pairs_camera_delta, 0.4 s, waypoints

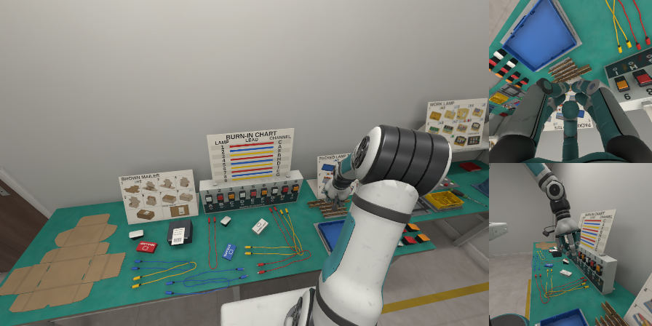R 429 170 882, 22 55 81, -22 -78 59, 20, tips 0 -16 146, 16 -5 147, 9 13 147, 13 -17 93, -16 -5 147. Base. Camera 1010, 0 -77 -64

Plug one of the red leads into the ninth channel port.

position x=-25 y=+30 z=+56 rotation rx=+14.4 ry=+14.2 rz=+25.8 grip=+1 thumb thumb_x=+0 thumb_y=+0 thumb_z=+0 index index_x=+0 index_y=+0 index_z=+0 middle middle_x=+0 middle_y=+0 middle_z=+0 ring ring_x=+0 ring_y=+0 ring_z=+0 little little_x=+0 little_y=+0 little_z=+0 | base forward=+0 left=+0 turn_left=+0.0
